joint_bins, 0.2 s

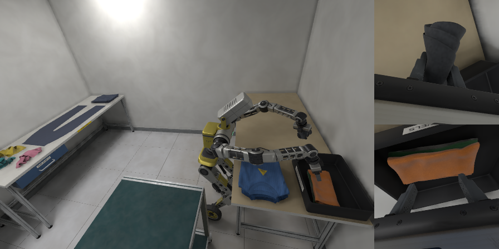R joints 111 24 -110 50 -70 70 15, 663 -201 978, 37 14 -92, -17 98 8, 82. L joints 115 15 -117 54 -83 85 97, 628 200 983, 28 31 -91, 87 -47 11, 35. Torso joints 298. Base. Camera 327 -1159 1913, -40 75 -54, 91 39 -13

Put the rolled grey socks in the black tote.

128 128 128 128 128 128 128 191 129 123 132 127 129 126 117 80 128 128 128 128
